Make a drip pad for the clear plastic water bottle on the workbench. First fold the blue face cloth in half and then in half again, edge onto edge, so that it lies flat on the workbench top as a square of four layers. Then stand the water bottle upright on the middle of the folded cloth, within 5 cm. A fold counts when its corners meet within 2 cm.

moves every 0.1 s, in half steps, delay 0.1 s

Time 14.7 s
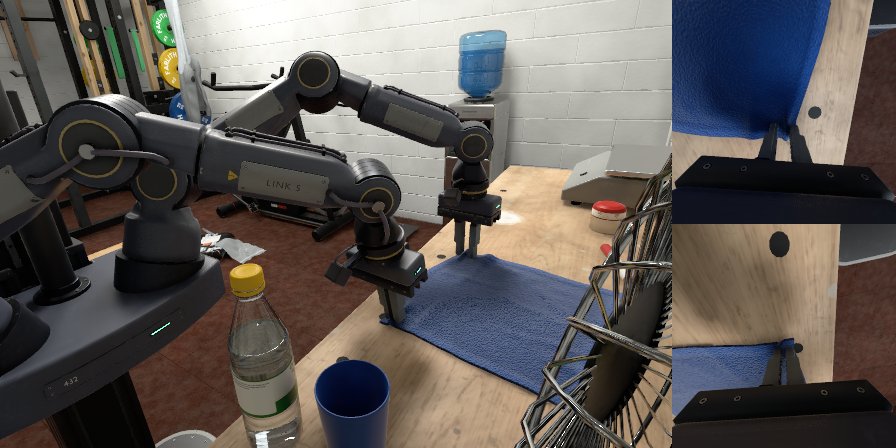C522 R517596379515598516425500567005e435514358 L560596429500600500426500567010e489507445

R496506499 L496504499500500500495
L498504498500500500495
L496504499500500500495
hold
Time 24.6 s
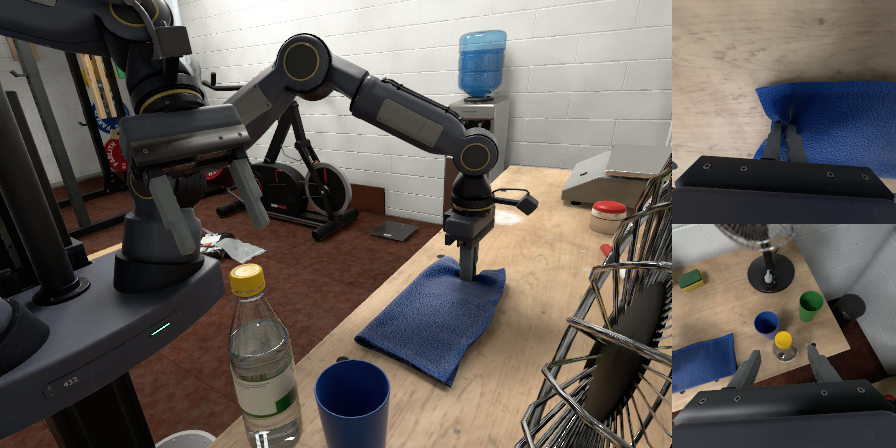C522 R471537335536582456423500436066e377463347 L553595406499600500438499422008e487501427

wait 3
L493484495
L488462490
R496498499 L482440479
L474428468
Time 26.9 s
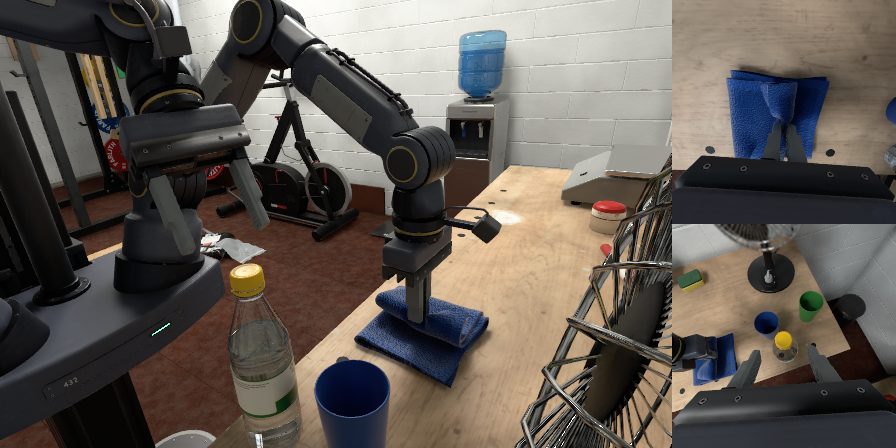C522 R471537335536582456423500436066e377463347 L523586367500600500437500422008e474486412

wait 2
L490512492
L485526485502500500514
L488520488
L495506495500500500500
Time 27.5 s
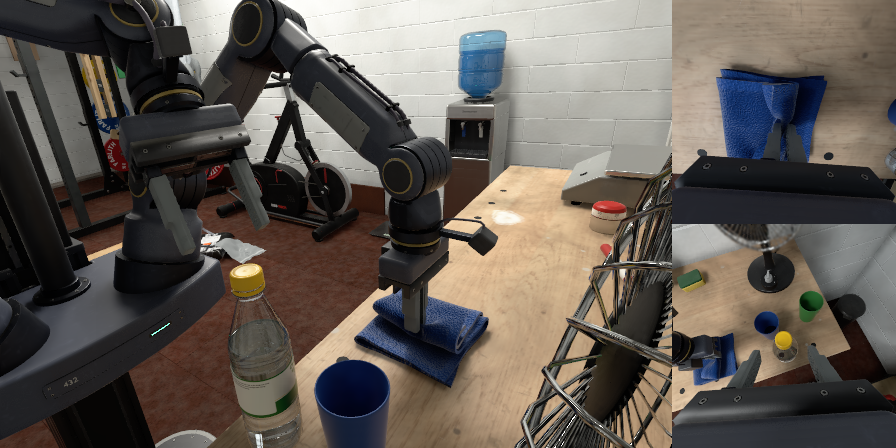C522 R471537335536582456423500436066e377463347 L522590364500600501437501422011e475488410

hold
L498498498498500500514
L487494486494500503500
L477490476489500508509
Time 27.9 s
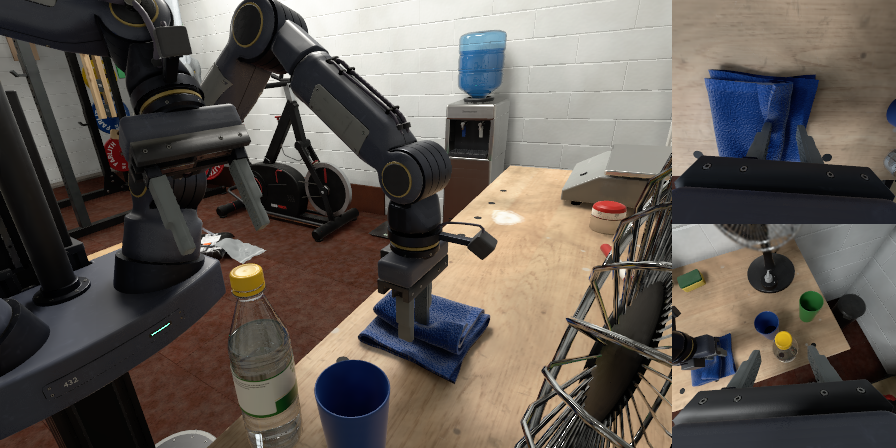C522 R471537335536582456423500436066e377463347 L521590363499600499437498422036e475488410

L472488469486500511500
L471486467486500511500
L477470474489500508500
L485450487495500505516
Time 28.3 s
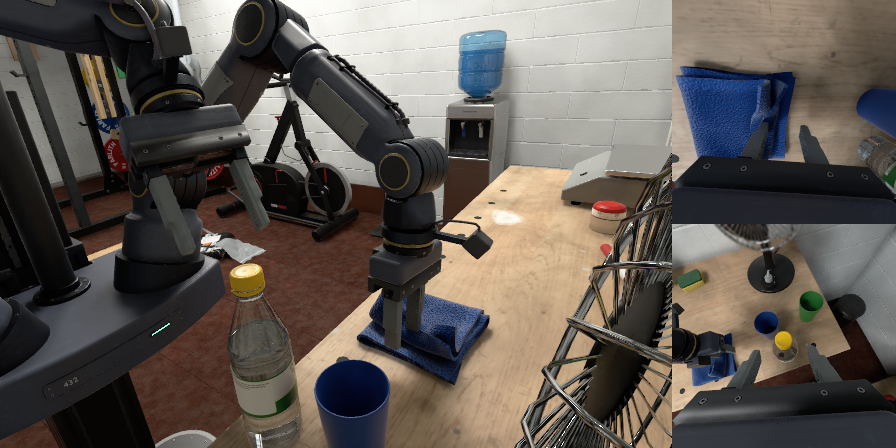C522 R471537335536582456423500436066e377463347 L516588357492599490437487423044e475488412

L495442517502500500500
L502448542509498494518
L507468558512498490500
L510486561512498490518
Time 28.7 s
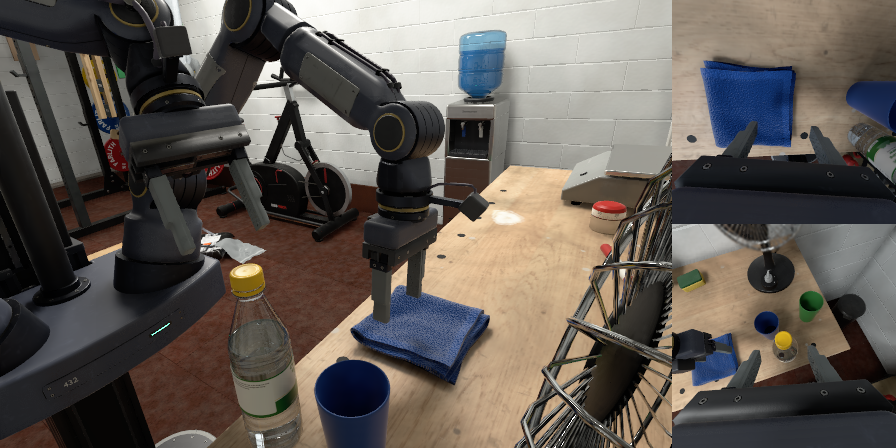C522 R471537335536582456423500436066e377463347 L516576364495600494438492422076e470481417

L508496553511498492500
L503496538509498494500
L500496520
L499498506
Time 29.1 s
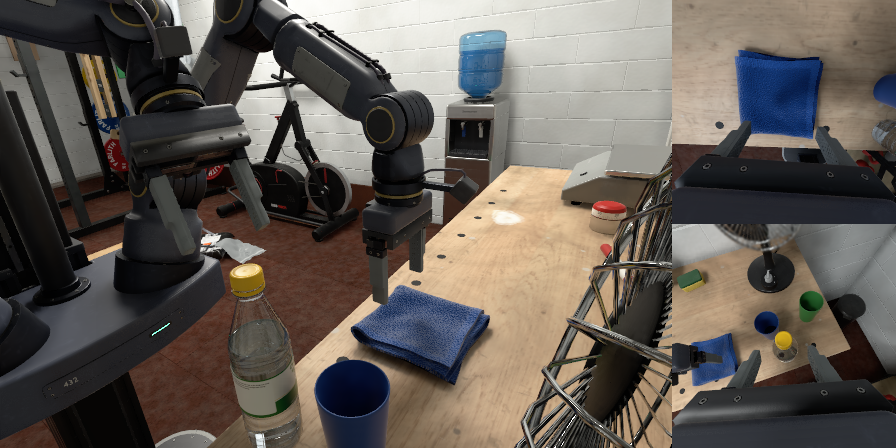C522 R471537335536582456423500436066e377463347 L517576372500600500439500421092e467479419

hold
hold
R502512491 L489508516
R509526484 L481520530
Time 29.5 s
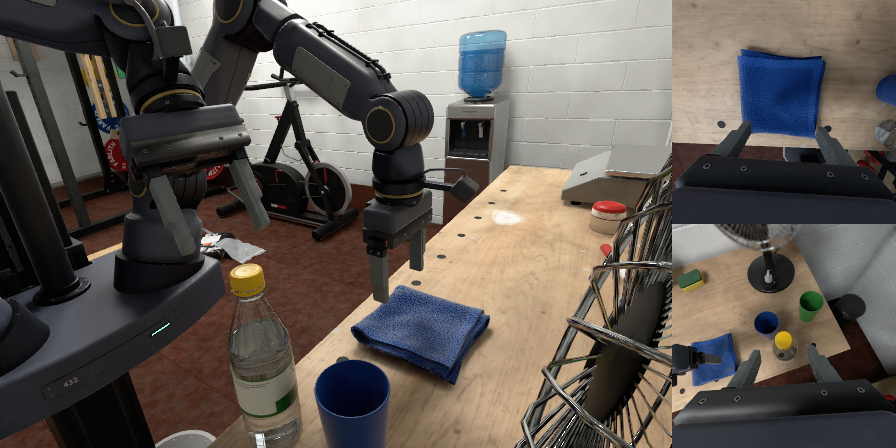C522 R472537335536582456423500436066e377463347 L517576373500600500439500421092e467479419

R513534481 L484542532
R514538479500500500482 L486560525
R516538479 L490562514
R513534481 L494552503
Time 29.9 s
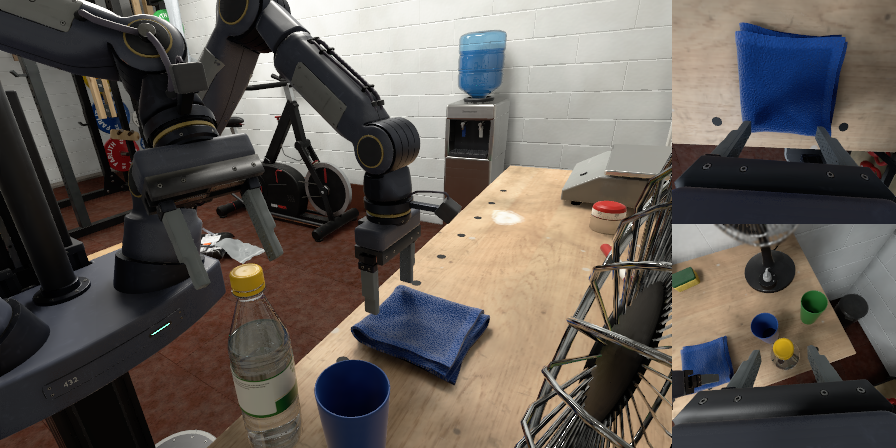C522 R475546330536582455423499436066e383465347 L514588379499600500439500421092e469480421

R508524486 L498538500
R504514491 L498522500
R501506496 L496508501
L496504501
